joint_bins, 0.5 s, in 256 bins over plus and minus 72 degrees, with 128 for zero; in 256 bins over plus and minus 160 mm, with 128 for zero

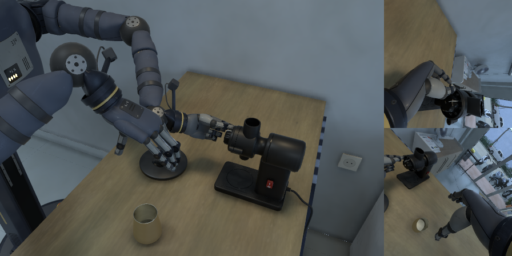R joints 77 53 -54 108 -119 92 -134, 568 -252 287, 0 0 -100, 100 0 0, 96, tips 15 -12 123, 21 106 124, 4 106 125, -13 107 122, -28 104 102. L joints 87 2 -118 71 21 -79 -128, 732 21 167, 97 -24 0, -20 -82 53, 2, tips 19 -34 125, 16 -57 126, 6 -44 64, -9 -42 57, -21 -41 51. Torso joints 730. Base. Camera 730 -697 717, -12 78 -61, 99 17 1

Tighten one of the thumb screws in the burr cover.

128 128 128 128 128 128 128 255 128 128 128 128 128 128 128 128 128 128 128 128 128 128 128 128 128 128 128 128 128 128 34 126 133 127 127 122 127 128 128 131 127 129 131 128 130 134 128 128 128 128
